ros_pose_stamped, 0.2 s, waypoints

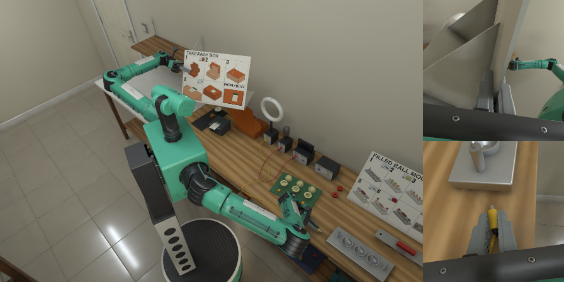R 560 -433 858, 43 -64 -63, -83 -56 1, 12. L 336 572 1347, 54 -81 -24, -64 -58 51, 3. Base. Camera -69 -954 2247, 21 69 -69, 91 -40 -12
right_pose: {position: {x: 0.5595, y: -0.4328, z: 0.8580}, orientation: {x: 0.799, y: -0.421, z: 0.377, w: 0.203}}
right_gripper: {position: 0.0117}
left_pose: {position: {x: 0.3364, y: 0.5721, z: 1.3469}, orientation: {x: 0.770, y: -0.169, z: 0.445, w: 0.426}}
left_gripper: {position: 0.0029}
base: {forward: 0.0000, left: 0.0000, turn_left: 0.000}

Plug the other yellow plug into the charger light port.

right_pose: {position: {x: 0.5704, y: -0.4184, z: 0.9085}, orientation: {x: 0.827, y: -0.361, z: 0.394, w: 0.172}}
right_gripper: {position: 0.0004}
left_pose: {position: {x: 0.3352, y: 0.5726, z: 1.3479}, orientation: {x: 0.765, y: -0.168, z: 0.450, w: 0.430}}
left_gripper: {position: 0.0000}
base: {forward: 0.0002, left: 0.0001, turn_left: 0.000}
